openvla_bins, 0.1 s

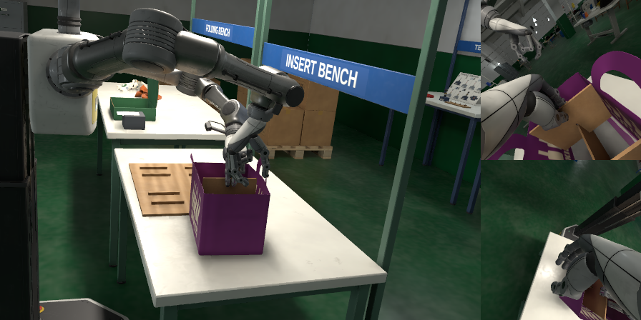R 36 41 1171, 33 90 30, -94 33 6, 36, tips 14 25 134, 26 77 135, 7 77 135, -11 43 71. L -30 66 1435, -4 99 12, -12 -13 98, 0, tips 17 -43 134, 25 -59 135, 7 -57 135, -11 -47 60. Base. Camera 689, 10 -95 -29

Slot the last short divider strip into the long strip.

128 128 128 128 128 128 89 128 128 128 128 128 128 128 128 128 128 128 128 127 133 129 128 128 128 0 128 128 128 128 128 128 128 128 128 128 128 128 128 128 128
